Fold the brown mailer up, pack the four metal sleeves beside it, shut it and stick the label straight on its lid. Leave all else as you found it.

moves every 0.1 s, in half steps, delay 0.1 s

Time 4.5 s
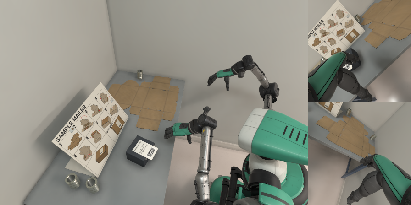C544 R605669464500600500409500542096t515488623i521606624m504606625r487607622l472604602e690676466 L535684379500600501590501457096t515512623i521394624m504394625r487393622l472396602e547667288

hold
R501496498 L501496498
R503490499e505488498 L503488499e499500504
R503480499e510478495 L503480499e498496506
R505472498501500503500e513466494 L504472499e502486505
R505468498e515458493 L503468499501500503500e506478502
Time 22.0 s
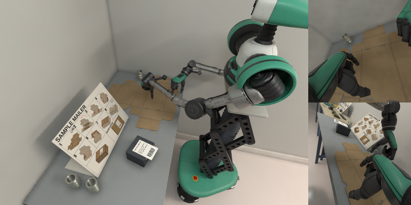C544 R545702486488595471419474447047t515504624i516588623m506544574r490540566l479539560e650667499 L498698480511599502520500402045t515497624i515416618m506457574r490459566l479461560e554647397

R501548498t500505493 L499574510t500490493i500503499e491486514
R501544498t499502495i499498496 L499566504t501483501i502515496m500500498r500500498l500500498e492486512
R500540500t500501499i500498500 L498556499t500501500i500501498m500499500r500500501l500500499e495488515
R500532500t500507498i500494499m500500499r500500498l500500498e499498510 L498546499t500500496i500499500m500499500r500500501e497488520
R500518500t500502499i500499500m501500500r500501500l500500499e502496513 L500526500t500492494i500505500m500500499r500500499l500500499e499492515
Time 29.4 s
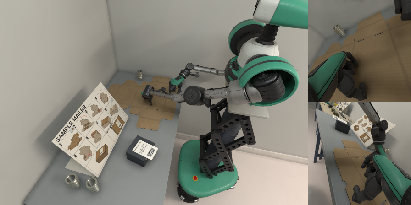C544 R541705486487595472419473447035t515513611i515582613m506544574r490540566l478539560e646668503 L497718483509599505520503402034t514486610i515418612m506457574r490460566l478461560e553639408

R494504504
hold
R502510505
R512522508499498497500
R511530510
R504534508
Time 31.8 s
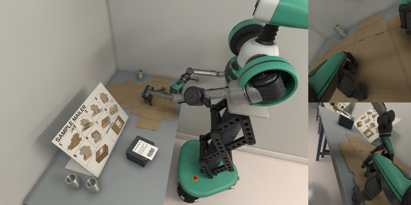C544 R545716487489595471419474447036t515512611i515582613m506544574r490540566l478539560e647667502 L497718483509599506520504402034t514487609i515419612m506457574r490460566l478461560e553639408

R495510502500500500500
R494512504
R494512504 Li498486504
R495502502t500499501 Lt498504501
hold
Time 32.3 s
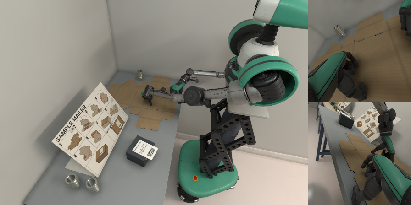C544 R545717487488595472419474447035t516513611i515582613m506544574r490540566l478539560e647668501 L497718483509599506521504402034t514487609i515418612m506457574r490460566l478461560e553639408

hold
Lt498504501
hold
Lt498505501
hold
R495506502 L508536490
R495508502t499499501 Lt499506500
hold
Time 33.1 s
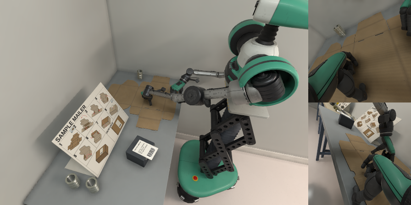C544 R545717487488595472419474447036t515512611i515582613m506544574r490540566l478539560e647668501 L497718483509599506520504402035t514488609i515419612m506457574r490460566l478461560e553639408

R493508502 Lt499506500
Lt499506500
Lt499507500
hold
R490508503 Lt500507500
R486508504 Li498484503
R484508505
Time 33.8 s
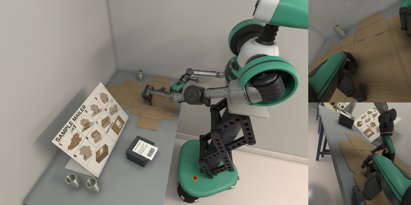C544 R544717487489595472419474447036t516512611i515582613m506544574r490540566l478539560e647668501 L497718483509599505520503402036t514489609i515420612m506457574r490460566l478461560e553638409

R484508505t498498502 Lt501507500
R484508505 Li498484503
R484508505
R484510505t497499501 Lt501507500
R483510507t495500501
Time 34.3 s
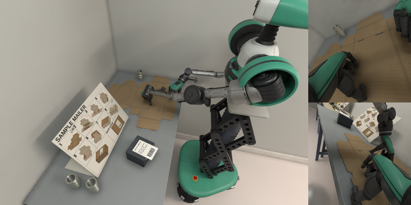C544 R542717488489595471419475447038t518510612i515582613m506544574r490540566l478539560e645668502 L497718483509600505520503402037t514489609i515419612m506457574r490460566l478461560e553638409

R495504502500500500500
Rt492501501 Lt502507500
Rt493501500
Rt494501500
hold
Rt494502499
R490504505t493502499 Lt502507500
R485504507
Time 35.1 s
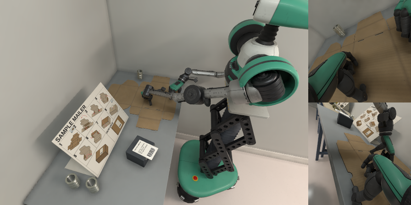C544 R542717487489595472419475447037t516511612i515582613m506544574r490540566l478539560e645668502 L496718483509600505520503402037t515490609i515418612m506457574r490460566l478461560e553638409

R480502508
R481500506
R483498507t491504499
R485496507 L508538490i498486503
R485496507t491506498
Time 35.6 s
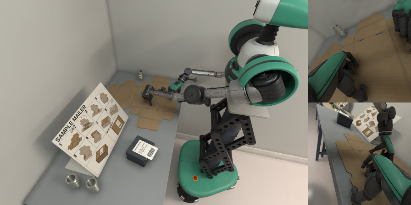C544 R541716488490595472419475447039t517509613i515582613m506544574r490540566l478539560e644668502 L497718483509600504520503402038t515490609i515418612m506457574r490460566l478461560e553638409

R485494506
R484490505t492507497 Li498487503
R482488504t491507497 Li498487504
R481484506t491508496 Li498488504
R479478506
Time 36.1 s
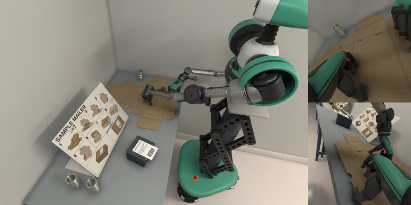C544 R541715488490595471419475447039t516509613i515582613m506544574r490540566l478539560e644668503 L496718483508600504520503402039t515491609i515418612m506457574r490460566l478461560e553638409

R477474505t492509496
R473472505t492509496
R475470506 Li499489503
R486466504t492510495
R496470501 Li499489504
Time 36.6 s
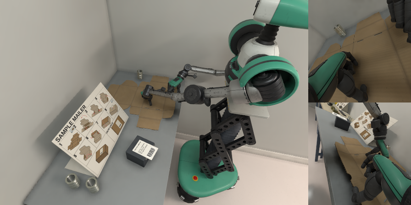C544 R539707489489595472418475448036t514512612i515582613m506544574r490540566l478539560e643668505 L496718483508600505521503402040t516492609i515417612m506457574r490460566l478461560e553638409

R500486500t501500500 Lt500505501
R499496502t506494503 Li499489504
Rt507494503
Lt499504501
hold
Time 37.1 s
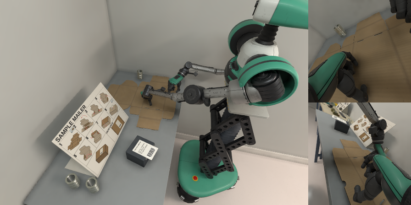C544 R540704488489595472419474447035t513513611i515582613m506544574r490540566l478539560e644668505 L496718483509599505521503402040t516492609i515418613m506457574r490460566l478461560e552638409

Lt498504501
R503518503
R513540505498496499500
R515550505
R509546505e506502489 Lt497504501
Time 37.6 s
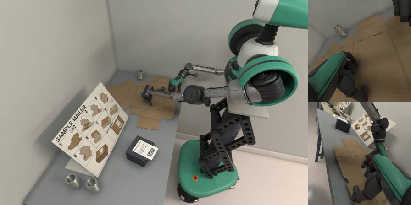C544 R542709488489595471420474446036t515512611i515582613m506544574r490540566l478539560e646667505 L496718483509599505521503402040t516492609i515418612m506457574r490460566l478461560e553638409

R501538503500498500500e499502489
R492532504
R485520506
R484510505 Li500489504
R484500505
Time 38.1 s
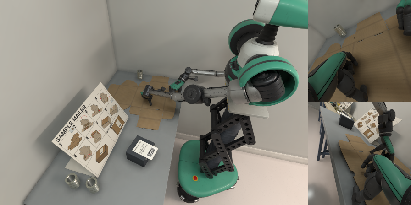C544 R542717489489595471421474445036t515512611i515582613m506544574r490540566l478539560e644668503 L496718483509599505521503402040t515493609i515418612m506457574r490460566l478461560e553638409

R486492504 Lt497504501
R486484504
R485478506t498501500
R481472506t497502500 Lt496504501
R477468507
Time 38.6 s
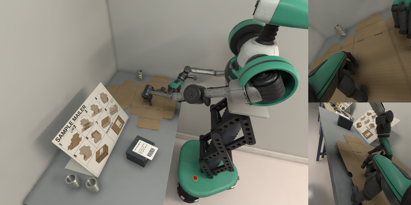C544 R540713489489595471421474445038t517510612i515582613m506544574r490540566l478539560e643668505 L496718483509599505521503402040t515493609i515418613m506457574r490460566l478461560e553638409

R468464508500498500500t496503500
R459466509500496500500t494504499
R448468510502492501500 Li501489504
R439470511503486503500t490507498
R431478510504480506500t489508497
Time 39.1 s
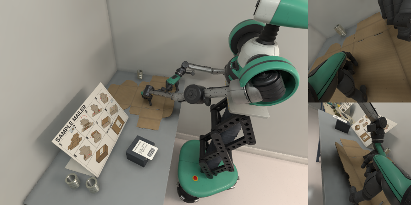C544 R534703490491595472423475442041t523507613i515582613m506544574r490540566l478539560e633668509 L496718483508600505522504402041t514492609i515417613m506457574r490460566l478461560e553638409

R425490508506478508500t485510497
R425506508504478508500t484509497 L510542491i501491504
R432518508502478507500t486506499 Lt499505501i501492504
R440516509502480507500t493502500 Lt499504501
R448514510502484507500t496501500 L513540486
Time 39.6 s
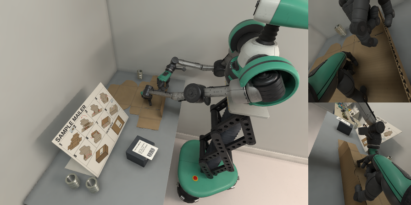C544 R520700492492596474435475428032t511516610i515582613m506544574r490540566l478539560e618665513 L496718484509599506521504402042t514495609i516418613m506457574r490460566l478461560e553637411

R464512507501490504500t497500500 L513538486
Rt499499501 L513536486
Rt500498501
Rt501498501 Li499489503
Rt502497501
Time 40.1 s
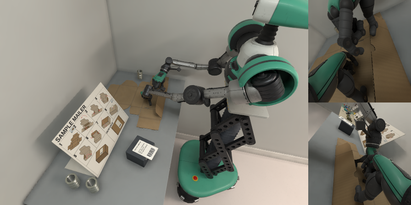C544 R513702493491596475441474423033t510515611i515582613m506544574r490540566l478539560e610663514 L496718483509599505521503402042t514494609i515418613m506457574r490460566l478461560e553638409

R496492507t503497501
R496476511t503497501
R491470526500506500500t502497501
R481474544501514503500 Lt499504501
R471482560505526504500e504500506 Lt500504501
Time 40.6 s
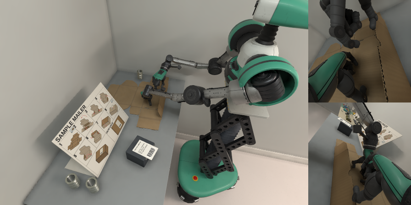C544 R513697495490596475440474424036t514512612i515582613m506544574r490540566l478539560e610663515 L496718483509599505521503402042t514494609i515417613m506457574r490460566l478461560e553638409

R463488570506534506500t501500499
R457496576510536508500 Li500491503
R451504581514534509500
R449512582518532508500
R446516583520532509500
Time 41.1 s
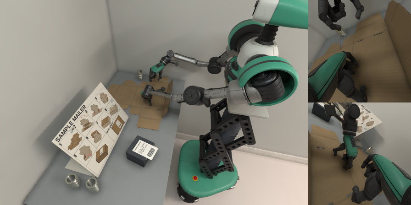C544 R504694513478597487422475442037t516511611i515582613m506544574r490540566l478539560e610662517 L496718483509599505521503402042t514494609i515417613m506457574r490460566l478461560e553639408

R442520582523532508500 Lt500504502i500491504
R440524581525532508500
R442530571521526505500
R447536556516516503500
R455544538509508503500
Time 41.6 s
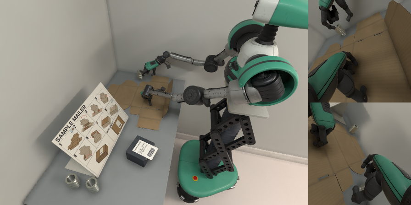C544 R490699535472595513410479461037t516511611i515582613m506544574r490540566l478539560e602659518 L496718483509600505521503402042t514494609i515418613m506457574r490460566l478461560e553639408

R464552526 Lt501504502
R471562517
R477568511
R486554504
R493526502 Li500491503
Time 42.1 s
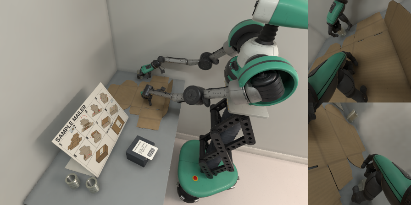C544 R482713542472594517409479464037t516511611i515582613m506544574r490540566l478539560e591653516 L496718483509600505521503402042t514494609i515418613m506457574r490460566l478461560e553639408

hold
hold
Li500492503
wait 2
R497506501
Lt501505502
Li499492503
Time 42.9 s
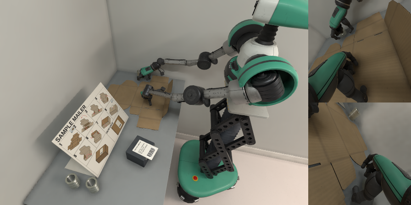C544 R482716542472594518409479464037t516511611i515582613m506544574r490540566l478539560e590653516 L496718483509600505521503402042t514494609i515418613m506457574r490460566l478461560e553639408

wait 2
R496506501
R496508501 Lt502505502
R496510501500502500500
R495512502 Li500493503
R496514501
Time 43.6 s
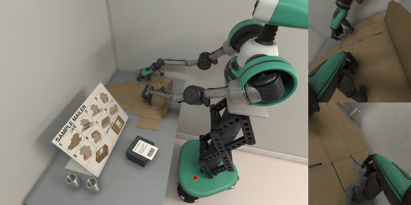C544 R482717542471594518409479464037t516511611i515582613m506544574r490540566l478539560e590653515 L496718483509600505521503402042t514494610i515418613m506457574r490460566l478461560e553639409

R495512502 Lt503505502
R497512503
R497504501
R497502501t499500501
hold
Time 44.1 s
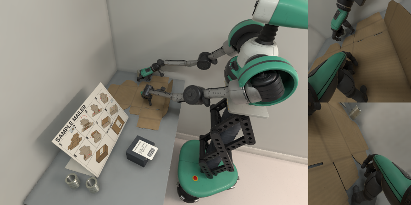C544 R481718542472594518409479464036t515512611i515582613m506544574r490540566l478539560e589653515 L496718483509600504521503402042t514494610i515418613m506457574r490460566l478461560e552638409

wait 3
R497506503
R497510503t501500500 L513538487
hold
hold
Rt501499501 Li499494503
hold
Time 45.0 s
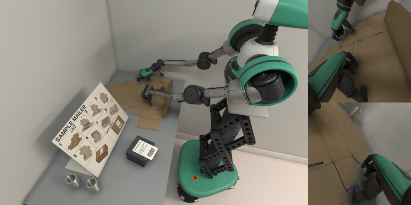C544 R482718542472594518409479464036t515512611i515582613m506544574r490540566l478539560e589652515 L496718483509600504520503402042t514494610i515418613m506457574r490460566l478461560e552638409

hold
R497508497
R496508492
R495508490t501499501
R495508490
R495508490t502499501
R495508490 Li500494503
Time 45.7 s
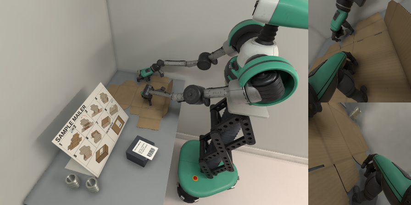C544 R481718540472594518409479464036t514512612i515582613m506544574r490540566l478539560e589653514 L496718483509600504520503402042t514494610i515418613m506457574r490460566l478461560e552638409

R495508490
R493510489t504499501
R497506503t506500501
hold
R497508503t507500500
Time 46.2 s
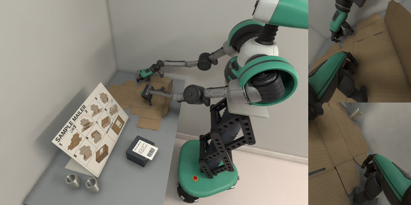C544 R481718539472594518409480464037t512511612i515582613m506544574r490540566l478539560e590653514 L496718483508600504520503402042t514494610i515418613m506457574r490460566l478461560e552638409

Rt505500500
hold
Rt505500500
R497510497
R496510494
Rt506500500
R496508492
R496506492
R496504494
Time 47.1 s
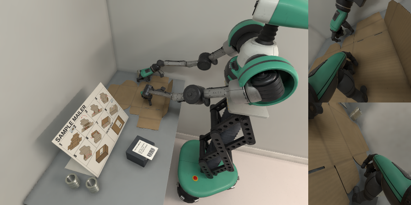C544 R481718540472594519409480464037t514511612i515582613m506544574r490540566l478539560e590653514 L496718483509600504520502402042t515494610i515418613m506457574r490460566l478461560e552638409

R496502494t507501500
R496498492
R496496492
R496494492t508502499
R495492490
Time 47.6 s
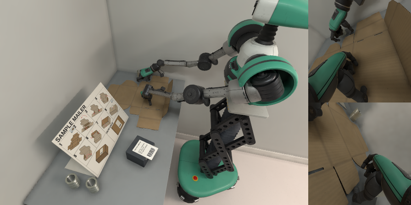C544 R481716539471594518409479464037t514511613i515582613m506544574r490540566l478539560e590654514 L496718484509600504520502402042t515495609i515418612m506457574r490460566l478461560e552638409

R496486488 Li499493504
R495482484
R494480481t509503498
R493478483
R494476492t510503498 Li499492503
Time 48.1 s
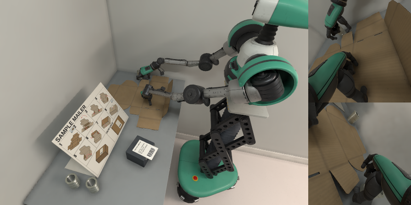C544 R481711538471594519409479464037t513511612i515582613m506544574r490540566l478539560e592655515 L496718484509600504520502402042t515495610i515419613m506457574r490460566l478461560e552638409

R496480501
Li499492503
R497502501t504500500
Rt502500500
hold
